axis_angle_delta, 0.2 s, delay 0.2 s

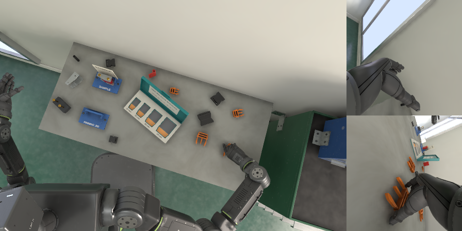R 244 -619 859, 39 -20 -90, 47 88 1, 55, tips 12 -8 104, 12 84 106, 5 36 63, -8 33 55, -18 33 50. L 494 262 1063, 79 -62 -2, -59 -76 28, 81, tips 13 10 103, 18 -89 104, 3 -89 105, -11 -90 102, -24 -88 86. Base. Camera 239 -324 1911, 15 -2 -99, 1 -100 2

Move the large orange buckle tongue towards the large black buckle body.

right position: 0.0 0.0 -0.4; rotation: 0.17 0.98 0.11 0.1; gripper: 5.7; thumb: 0.1 0.0 0.0; index: 0.0 0.4 -0.1; middle: 0.0 0.0 0.0; ring: 0.0 0.0 0.0; little: 0.0 0.0 0.1
left position: 0.0 0.0 0.0
base: 0.0 0.0 0.0
